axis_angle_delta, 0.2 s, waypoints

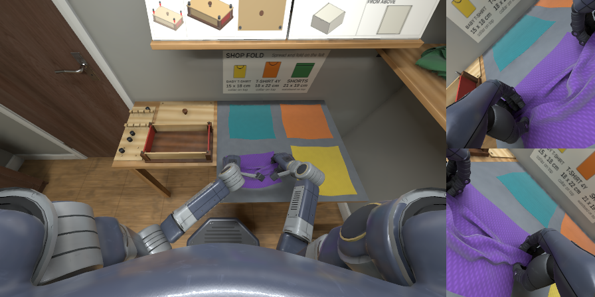R 397 -249 14, 0 0 -100, 98 19 0, 16, tips 17 39 121, 20 66 124, 4 75 124, -12 76 122, -28 77 109. L 388 -54 14, 0 0 -100, -100 9 0, 19, tips 16 -37 121, 21 -67 124, 4 -74 124, -12 -73 122, -27 -74 110. Base. Head 0 60. Camera 98 -1 724, 50 0 -87, 0 -100 0

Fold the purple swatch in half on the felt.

right position: 0.0 0.0 0.0; rotation: -0.43 0.82 -0.37 0.1; gripper: 2.4; thumb: -0.1 -1.0 0.3; index: 0.0 0.3 0.2; middle: 0.0 0.0 0.1; ring: -0.1 -0.6 0.0; little: 0.0 -0.5 0.0
left position: 0.0 0.0 -0.1; rotation: 0.26 0.96 -0.06 0.2; gripper: 2.9; thumb: -0.1 1.0 0.3; index: 0.0 -0.4 0.1; middle: 0.0 -0.2 0.1; ring: 0.0 0.1 0.0; little: -0.1 0.0 0.0
base: 0.0 0.0 0.0
